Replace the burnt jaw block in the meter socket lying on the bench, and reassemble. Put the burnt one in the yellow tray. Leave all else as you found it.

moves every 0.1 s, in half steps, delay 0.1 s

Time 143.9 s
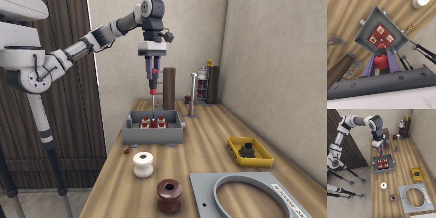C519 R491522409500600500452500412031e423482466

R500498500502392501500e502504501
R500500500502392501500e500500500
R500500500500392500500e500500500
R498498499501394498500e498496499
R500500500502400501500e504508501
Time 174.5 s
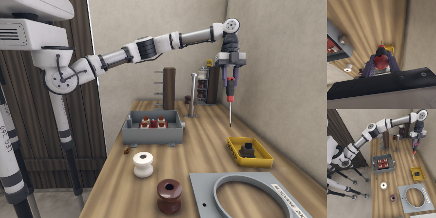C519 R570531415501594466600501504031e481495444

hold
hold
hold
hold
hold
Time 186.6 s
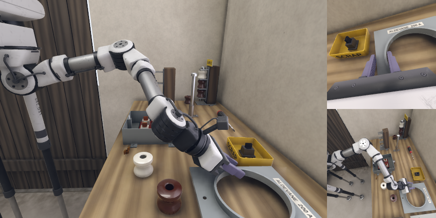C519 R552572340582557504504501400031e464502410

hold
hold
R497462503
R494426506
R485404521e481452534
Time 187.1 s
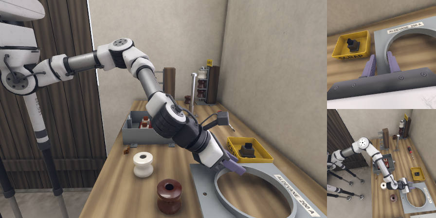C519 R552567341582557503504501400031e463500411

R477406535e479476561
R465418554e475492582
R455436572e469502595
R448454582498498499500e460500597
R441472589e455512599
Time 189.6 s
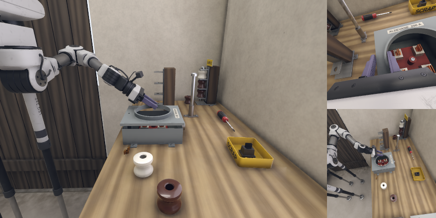C519 R493557430582557506506502400031e379502485

R500508500
R499514502496500499500
R499510502
hold
hold
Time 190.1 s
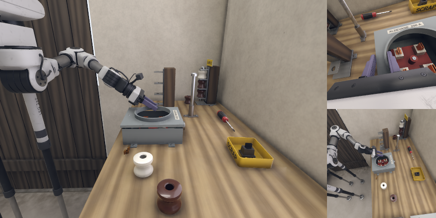C519 R493560431582557505506501400031e379505486

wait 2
R499500498498500501500
R499506498
R500510500
R500512500
R498512499e502508499
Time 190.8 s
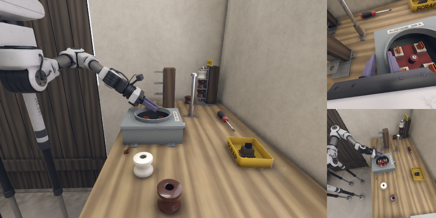C519 R493561430581558505506501400031e379506486

hold
hold
hold
R500500500500500500517
hold
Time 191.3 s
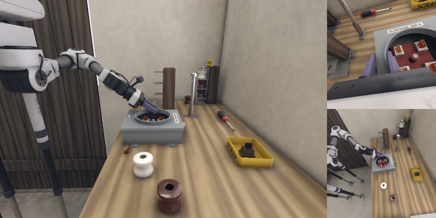C519 R493563430582558505506501400031e380507486

hold
hold
hold
hold
R500490500
R500468500
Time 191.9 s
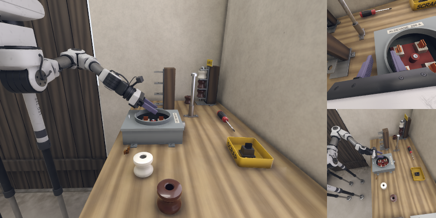C519 R493563430582558505506501400048e380507486

R500456500
R500454500e490456491
R500466500e495464490
hold
hold
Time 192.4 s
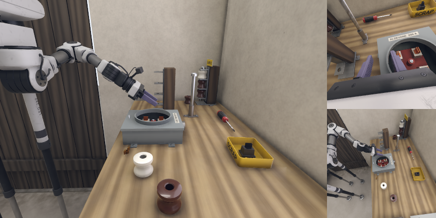C519 R493553430582558505506501400048e378498484

hold
hold
R490492470487492509476
R479482437476482518500
R472478414470474524500
R470476405467470527500e586492487
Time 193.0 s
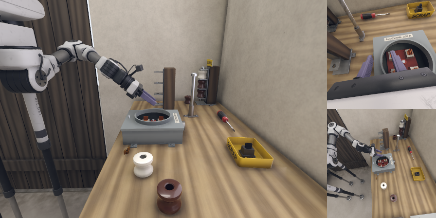C519 R491551424578563505512492401048e382495483

R467476402467468527500e596494479
R467476402468466528500
R468480400470460530500e613488459
R466486400469456532500e619506453
R465500403470452537500e611502444
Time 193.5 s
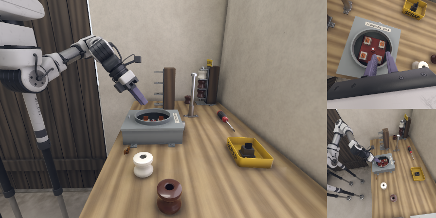C519 R482545398557582504547472416024e408492476

R467516410472448537500
R470536422476444539500
R471554437480442538500
R477574453484440537500
R481588467487442536500
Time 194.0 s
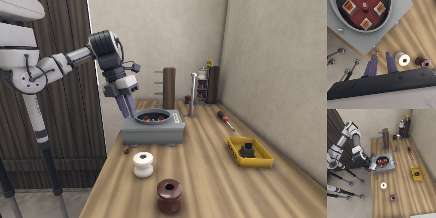C519 R473551375524597502588479457024e433492461

R487582481491454531500
R492566493495468522500e521522487
R496538499498482512500
hold
hold
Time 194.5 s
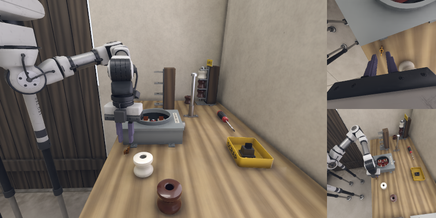C519 R470570370499600500600501494024e442499456

hold
R500518500501500498500
R500536500
R500538500
R500530500
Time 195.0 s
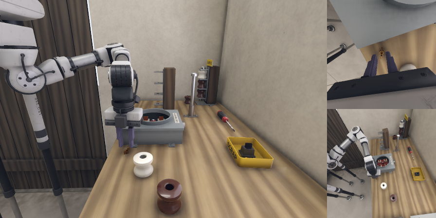C519 R470575370500600500600500495024e443501455

R500524500
R500520500
R500512500
hold
R500500500
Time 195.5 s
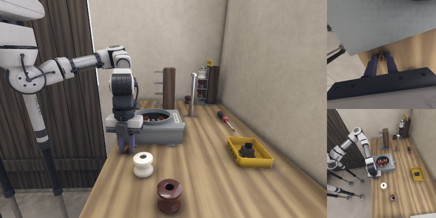C519 R470580370500600500600500494024e444504455

R500500500500500500476
hold
hold
hold
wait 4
R502472501
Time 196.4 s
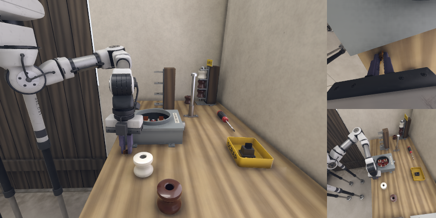C519 R470580370500600500600500494012e444504455

R502442501500498500500
R500422500500494500500
R499412502500488500500
R499402510500482500500e474458509
R498404527500476500500
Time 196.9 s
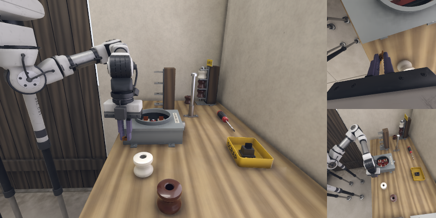C519 R470565371500600500600500499012e441495456

R494436561500474500500
R491472591500472500500
R490502608500474500500
R490516608501478502500e418520563
R491524591501482502500
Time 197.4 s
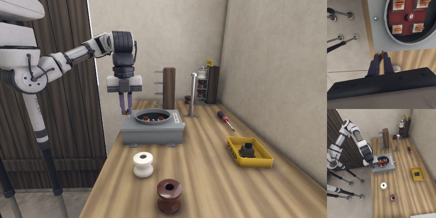C519 R469551389501600499597499523012e423490468

R493522571500486500500
R496514541500492500500
hold
hold
hold
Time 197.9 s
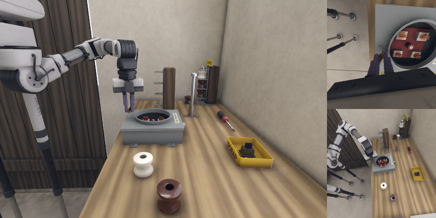C519 R467555404500600499594500533012e411494476

R496504513
R490510524502500499500
R492514519
R496514507500500500500
R500514500
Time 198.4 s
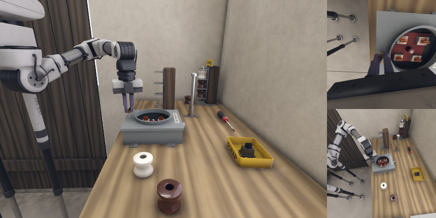C519 R466557408501600501594499533012e408494477

R500514500
R501512498
R500512500
R500508500
hold
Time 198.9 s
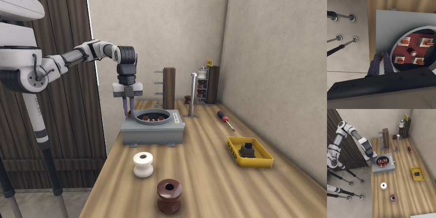C519 R466560408500600500595500533012e409496478

hold
R500504500
R500506500
R500506500
R500504500500506500500
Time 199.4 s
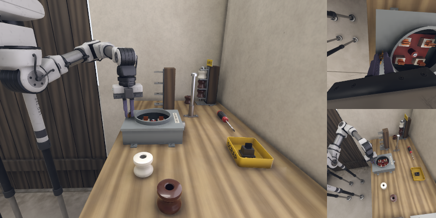C519 R466562408500600500595500533012e409496478

R500502500500532500500
R500502500500554500510
R500502500500542500507
hold
hold
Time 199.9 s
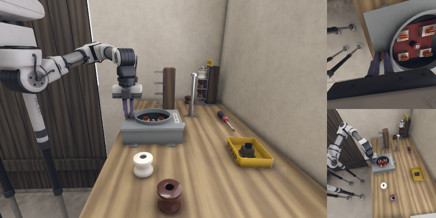C519 R466562408500600500600500505012e409499478

hold
hold
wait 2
R502488501e502506501
R501480498e500498500
R496486484
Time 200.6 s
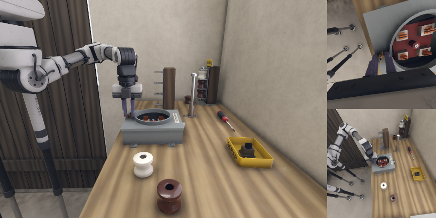C519 R466561408500600500600499505019e409499478

R490496472
R477500474
R467500486500500500511
R466500502
R468500515
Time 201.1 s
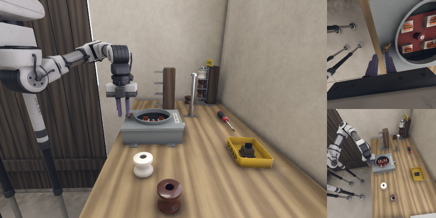C519 R461560403501600501600499505020e410497477

R481500534
R493500544
R506500544
R516500530
R528502513
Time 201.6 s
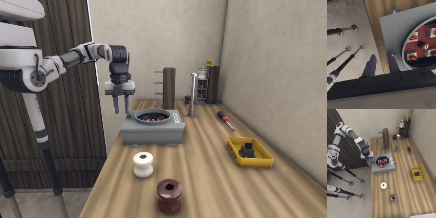C519 R458559412501600500600499505030e401498481

R532502497
R531500482
R520500469e540502487
R506500460
R494500458
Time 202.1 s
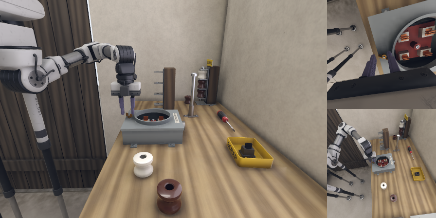C519 R464560408500600501600500506030e407498479

R480500469
R471500485
R470500501
R472500517
R481500534
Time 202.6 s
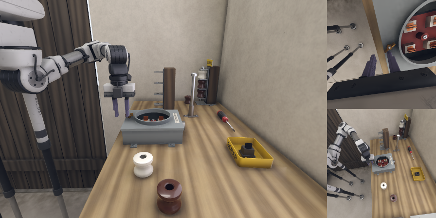C519 R459560404501600501600499505030e409497478

R493500544
R506500542
R518500531
R528502513
R532500499
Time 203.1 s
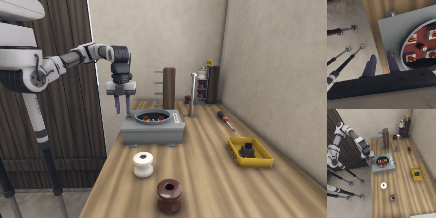C519 R459560412500600500600500505029e401499481

R528500484
R518500468
R506500460
R496500457e531500489
R480502469
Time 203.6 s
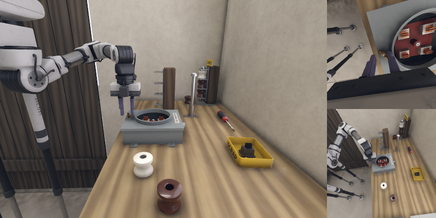C519 R464560407500600501600500506030e409498478

R471502485
R470500501
R472500517
R481500534
R493500544
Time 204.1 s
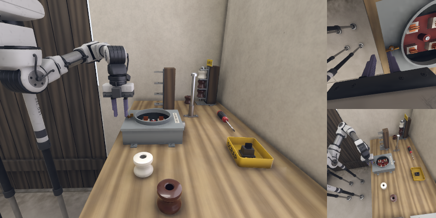C519 R458560405501600500600499505030e407498479

R506500542
R518500531
R528500513
R532500499
R528500483
